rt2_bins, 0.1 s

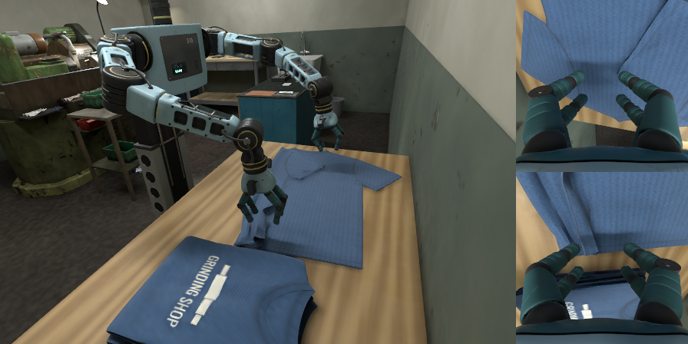R 585 -321 96, 12 1 -99, 99 12 12, 55, tips 19 -36 131, 19 36 131, -19 36 131, -19 -36 131. L 635 145 110, 20 1 -98, -98 -6 -20, 42, tips 19 29 131, 19 -29 131, -19 -29 131, -19 29 131. Base. Camera 858 -833 536, -43 77 -47, 89 46 -6

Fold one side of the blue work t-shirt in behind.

0 125 127 122 127 134 133 128 128 128 128 128 128 128 128 128 128 128 128 128 128 128 128 128 128 128 159 128 128 128 128 128 128 128 128 128 128 128 128 128 128 128
